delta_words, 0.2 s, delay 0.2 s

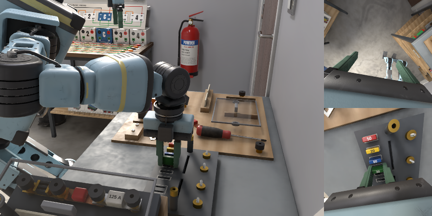R 16 417 654, 0 100 1, 98 0 -22, 28. L -210 209 1530, 0 100 0, 32 0 -95, 110. Base. Camera 1255, 0 39 92, 100 0 0

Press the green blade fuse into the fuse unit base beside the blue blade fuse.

R left 2 down 17 near 3 cw 1 tipleft 1 close 28 L right 1 near 1 tipaway 0
